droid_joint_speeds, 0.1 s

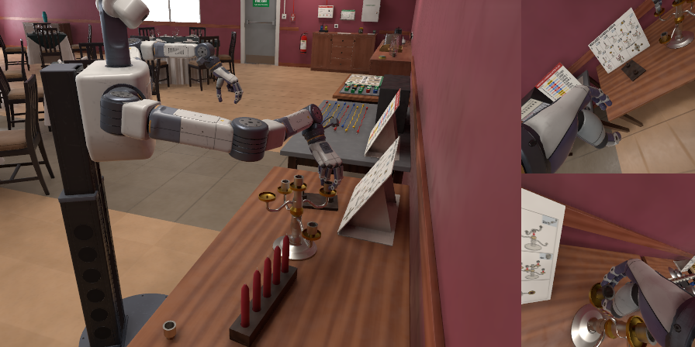R joints 81 22 -85 69 48 -103 112, 675 -207 233, 0 0 -100, 37 -93 0, 20, tips 8 29 124, 25 61 125, 6 65 125, -10 40 59, -21 40 53. L joints 39 104 -32 120 106 -54 -4, 430 400 373, 0 0 -100, -91 42 0, 55, tips 15 -12 125, 24 -82 125, 6 -82 126, -10 -40 66, -21 -39 59. Torso joints 720. Base. Camera 222 -1291 769, 19 90 -40, 98 -20 2

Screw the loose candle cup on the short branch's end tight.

[-0.04, -0.34, 0.18, -0.64, 0.05, -0.38, 0.57, 0.96, 0.000, 0.000, 0.000, 0.000, 0.000, 0.000, 0.000, 0.000, 0.000, 0.000, 0.000, 0.000, 0.000, 0.000, 0.000, 0.01, 0.01, -0.02, 0.00, 0.01, 0.01, -0.01, 0.42, 0.000, 0.000, 0.000, 0.000, 0.000, 0.000, 0.000, 0.000, 0.000, 0.000, 0.000, 0.000, 0.000, 0.000, 0.000, 0.000, 0.000, 0.000, 0.00]
